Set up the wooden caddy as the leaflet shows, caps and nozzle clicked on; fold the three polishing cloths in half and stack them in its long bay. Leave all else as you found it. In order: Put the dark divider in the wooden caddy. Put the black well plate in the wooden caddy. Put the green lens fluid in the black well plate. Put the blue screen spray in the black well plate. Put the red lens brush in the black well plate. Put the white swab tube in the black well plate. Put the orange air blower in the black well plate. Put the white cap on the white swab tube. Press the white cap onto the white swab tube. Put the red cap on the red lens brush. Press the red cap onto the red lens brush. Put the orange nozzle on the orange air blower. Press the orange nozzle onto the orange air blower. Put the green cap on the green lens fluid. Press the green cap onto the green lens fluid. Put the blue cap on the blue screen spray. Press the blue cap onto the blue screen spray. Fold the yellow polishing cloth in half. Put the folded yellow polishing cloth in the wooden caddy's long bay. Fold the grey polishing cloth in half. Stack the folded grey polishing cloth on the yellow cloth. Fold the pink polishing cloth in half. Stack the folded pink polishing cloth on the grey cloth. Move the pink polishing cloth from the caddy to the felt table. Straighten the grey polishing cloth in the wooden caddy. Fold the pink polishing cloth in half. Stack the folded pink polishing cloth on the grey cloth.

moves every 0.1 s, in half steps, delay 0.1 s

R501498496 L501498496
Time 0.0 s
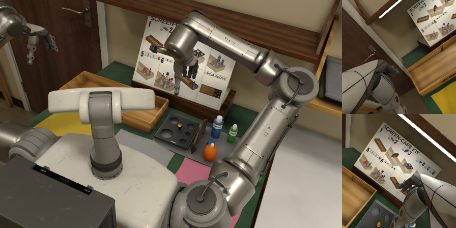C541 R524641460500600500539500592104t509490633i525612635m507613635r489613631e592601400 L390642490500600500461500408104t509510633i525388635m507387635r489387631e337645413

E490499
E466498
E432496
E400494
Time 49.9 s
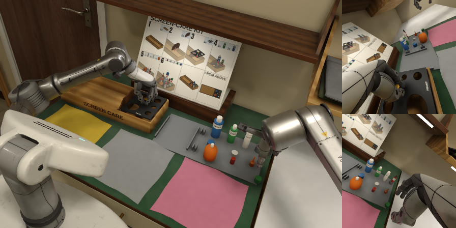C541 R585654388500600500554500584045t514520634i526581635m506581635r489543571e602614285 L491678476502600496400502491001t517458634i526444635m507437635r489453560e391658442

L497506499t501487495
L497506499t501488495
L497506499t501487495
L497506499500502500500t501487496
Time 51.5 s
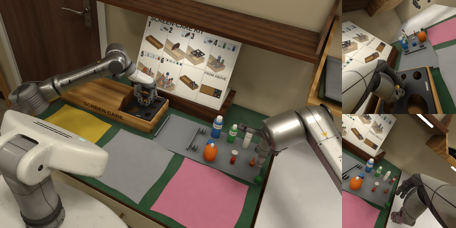C541 R585654388500600500554500584045t514520634i526581635m506581635r489543571e602614285 L490681476502600496400502492001t517458634i525444635m507437635r489453560e390660442

L497502499
L497502499t501487495
L497502499t501487495i499505498
Lt501487495m499508496
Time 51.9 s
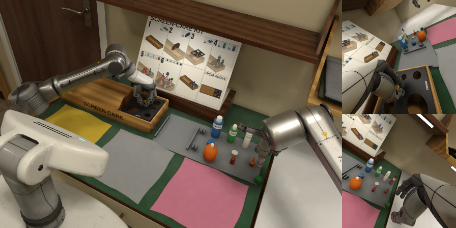C541 R585654388500600500554500584045t514520634i526581635m506581635r489543571e602614285 L490681476502600496400502492001t517458634i525444635m507437635r489453560e390660442

Lt501487495
Lt501487495
Lt501487495
Lt501487495
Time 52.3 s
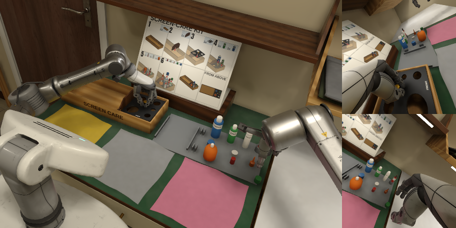C541 R585654388500600500554500584045t514520634i526581635m506581635r489543571e602614285 L490682476502600496400502492001t517458634i526444635m506437635r489453560e390660442

Lt501487495
L497500499t501487495
L497504499t501487495
L497508499t501487496
L497512499t501487496
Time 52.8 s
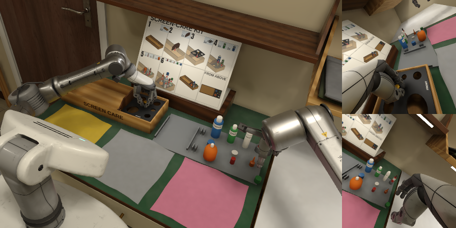C541 R585654388500600500554500584045t514520634i526581635m506581635r489543571e602614285 L490683476502600496400502492001t517458633i526444635m506437635r489453560e390661441

L497510499t501487496
L497506499t501487495
Lt501488496
Lt501488496
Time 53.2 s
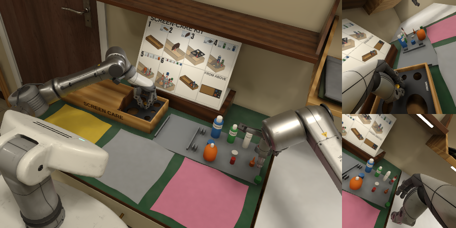C541 R585654388500600500554500584045t514520634i526581635m506581635r489543571e602614285 L490684476502600496400502492001t517458634i526444635m506437635r489453560e390662441

Lt501488496
Lt501488496
Lt500491497i499504499m500506498
Lt500497499i500501499m500502499
L497500499t500501500i500499500m500499500
hold
Lt500501500i500499500m500499500
Lt500501500i500499500m500499500
Lt499504500i500497500m500497500
Lt499509500i500490500m500492500r500501503
Lt498514500i499483499m500487500r500501506
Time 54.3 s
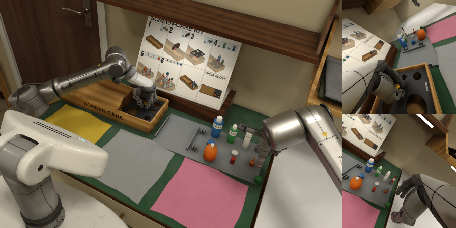C541 R585654388500600500554500584045t514520634i526581635m506581635r489543571e602614285 L490684476502600496400502492009t517461633i526439635m506433635r489454561e390662441

Lt497518500i500480499m501484500r500501506
Lt497518500i499489500r500501506
Lt498514500i500497501m501493501r500502505
Lt499505501i500498501r500502504
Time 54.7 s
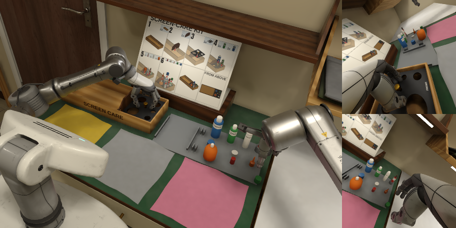C541 R585654388500600500554500584045t514520634i526581635m506581635r489543571e602614285 L490684476502600496400501492045t513481633i525422635m507418634r489456569e390662441

Lt501496501i500501501m500503501
Lm500504501
Lt501494500i500502500m500505500
Li500502499m500502499
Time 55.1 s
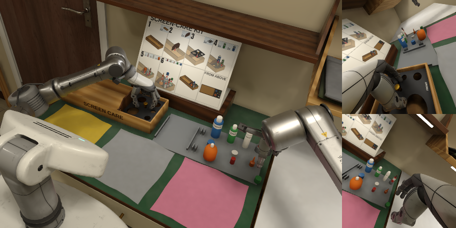C541 R585654388500600501554500584045t514520634i526581635m506581635r489543571e602614285 L490684476502600496400502492040t514478634i526423636m507419636r489457571e390662441

Lt500494499i500503499m500503499r500499498
Lt500492499i500504499m500504499r500500497
L497498499t500492499r500500497
R497500508 L499486498t500492499i499503500m499504500r500500497
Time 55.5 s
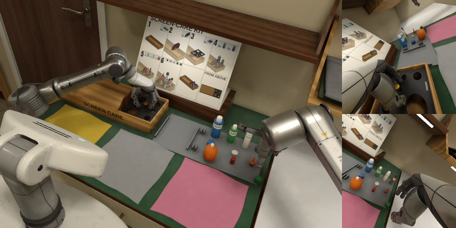C541 R585654388500600500554500584045t514520634i526581635m506581635r489543571e602614285 L490684476502600496400501492030t515471633i526427635m507424634r489457568e390662441

R496500520500498500500 L499468498t499504501i500497501m500500501r500500503
R494502529500496500500 L497448499i500496501m500499501
R493504538 L497434499
R493504543500496500500 L491430500
